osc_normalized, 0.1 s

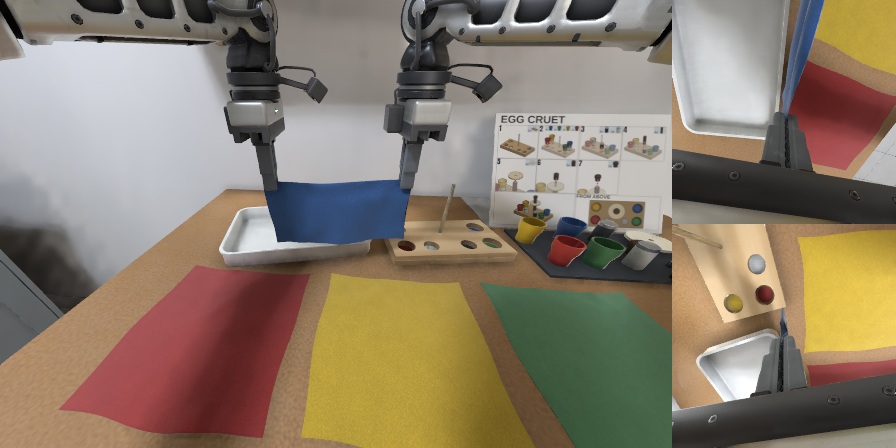R 475 -173 190, 0 0 -100, -99 10 0, 2. L 498 55 189, -1 0 -100, -99 11 1, 2. Base. Head -7 31. Camera 129 -11 325, 85 -10 -52, -12 -99 0

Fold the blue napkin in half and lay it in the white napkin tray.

[0.000, 0.000, 0.000, 0.000, 0.000, 0.000, 0.91, 0.000, 0.000, 0.000, 0.000, 0.000, 0.000, 1.00, 0.000, 0.000, 0.000, 0.000, 0.000]
